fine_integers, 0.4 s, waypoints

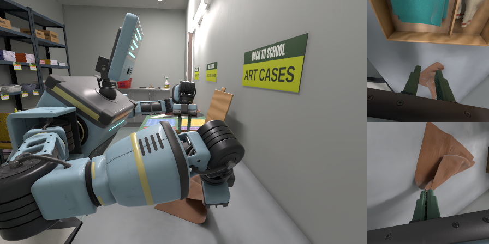R 551 -363 99, 1 51 -86, -11 86 50, 2. L 475 57 154, -3 -44 -90, 100 -9 1, 29. Base. Camera 495 -791 398, -3 97 -23, 100 3 2
55105,-36331,9922,-1661,29893,8141,178,47469,5661,15375,20591,18769,-4757,2908,0,0,0

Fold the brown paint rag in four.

57603,-37283,8795,-1930,29248,7936,0,48800,2732,13471,22242,18355,-4001,2908,-5,-10,0
